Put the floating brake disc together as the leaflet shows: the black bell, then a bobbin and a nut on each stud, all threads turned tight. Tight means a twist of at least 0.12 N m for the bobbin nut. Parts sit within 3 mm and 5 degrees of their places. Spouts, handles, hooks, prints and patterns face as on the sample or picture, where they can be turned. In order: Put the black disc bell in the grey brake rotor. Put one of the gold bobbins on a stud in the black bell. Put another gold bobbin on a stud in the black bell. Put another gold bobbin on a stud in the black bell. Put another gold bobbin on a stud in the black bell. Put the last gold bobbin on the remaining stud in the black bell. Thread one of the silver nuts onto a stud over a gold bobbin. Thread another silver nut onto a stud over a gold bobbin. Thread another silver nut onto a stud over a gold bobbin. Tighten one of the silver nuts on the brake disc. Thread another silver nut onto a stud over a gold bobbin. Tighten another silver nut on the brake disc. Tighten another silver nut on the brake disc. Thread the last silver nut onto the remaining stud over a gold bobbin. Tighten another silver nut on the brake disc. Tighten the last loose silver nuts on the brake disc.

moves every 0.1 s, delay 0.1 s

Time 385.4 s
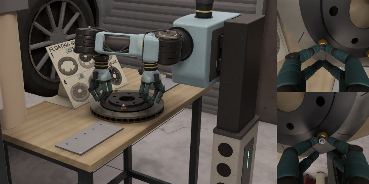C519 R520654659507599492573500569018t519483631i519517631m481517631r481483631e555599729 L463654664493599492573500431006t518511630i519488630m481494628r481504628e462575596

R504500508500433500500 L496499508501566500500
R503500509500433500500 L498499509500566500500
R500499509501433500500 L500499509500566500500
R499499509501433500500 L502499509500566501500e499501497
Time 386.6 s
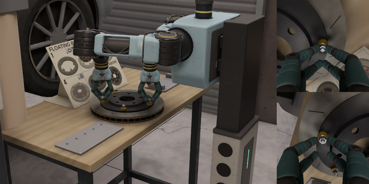C519 R517654667499599511401500489018t519483631i519517631m481517631r481483631e550585728 L466654672501599511400500509006t518511630i519488630m481494628r481504628e461577593

R494500496500445500500 L509499495500566501500e500503501
R495499496500458501500 L508499493500564500500e500503501
R498499497500476500500 L506499493500555500500
R499499499500489500500 L505499494500542500500
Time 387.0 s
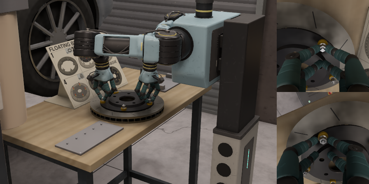C519 R514654666493599507427500432018t519483631i519517631m481517631r481483631e549583729 L469654671508599507437500578006t518511630i519488630m481494628r481504628e461578593

R500500499 L503499496500525500500
hold
hold
hold
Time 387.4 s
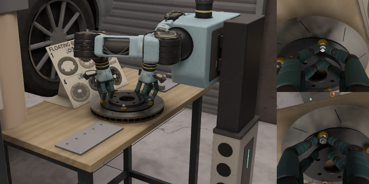C519 R514655665493599507430500428018t519483631i519517631m481517631r481483631e549583729 L470654669510599504462500593006t518511630i519488630m481494628r481504628e461578593

hold
R501499500500501500500t500504500i500495500m500496500r500504500 L501499499500499500500t500489495i500517492m500513493r500487493
R501498500500502500500 L500499499500496500500t499500500i500501500m500499500r500499500
R501498500500504500500m500496500r500505500 L500499500500489500500t500502500i500498500m500498500r500502500
R502499500500507500500t500504500i500500501m500496500r500505500 L499499501500478501500t500504500i500496500m500496500r500504500
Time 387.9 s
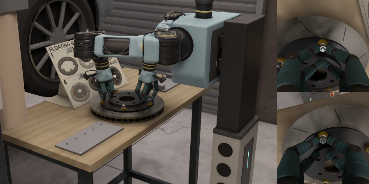C519 R514654666493599507429500430012t519486631i519514631m481514631r481486631e549583729 L470654670510599505458500591010t518513631i519487631m481492629r481505628e461578593

R503500500500515500500t500499500i500499499m500499500r500501500 L497499503500462501500e500497500
R504500501500525500500t500511495i500480491m500483492r500517492 L495499505500447500500
R506500502500541500500t500522488i500464477m500468480r500531479 L494499505500438500500i500499500
R508500503500554500500t500529482i500458467m500461469r500539469 L493499504500434500500m500497501r500505501e499497502
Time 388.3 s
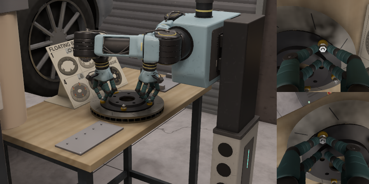C519 R515654666495599509412500453007t519488630i519511631m481506628r481495628e549584729 L468654671506599509415500553015t518516631i519484630m481490629r481508628e461578593

R510499502500562500500t500528482i500459467m500467472r500533472 L492499503500433500500t500501500i500499500m500495502r500506502e501494501
R511499500500565500500t500529482i500459467m500467472r500533472 L492499501500433500500m500495502r500507502e501493503
R511499498500566500500 L492500498500434500500m500495502
R510499496500566500500 L492499496500434500500r500504502
